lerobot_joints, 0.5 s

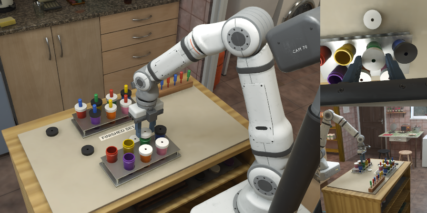R joints -22 18 119 0 43 20, 471 168 1015, 2 1 -100, 4 -100 -1, 45. Torso joints 539. Base. Camera -305 631 1815, 66 -44 -61, -53 -85 5
{"j1.pos": -22.2, "j2.pos": 17.6, "j3.pos": 118.7, "j4.pos": 0.0, "j5.pos": 42.7, "j6.pos": 19.7, "grip.pos": 41, "t1.pos": 539.1, "forward.pos": 0.0, "left.pos": 0.0, "turn_left.pos": 0.0}

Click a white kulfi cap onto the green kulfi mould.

{"j1.pos": -22.4, "j2.pos": 19.1, "j3.pos": 120.0, "j4.pos": -0.4, "j5.pos": 39.5, "j6.pos": 20.2, "grip.pos": 55, "t1.pos": 539.1, "forward.pos": 0.0, "left.pos": 0.0, "turn_left.pos": 0.0}
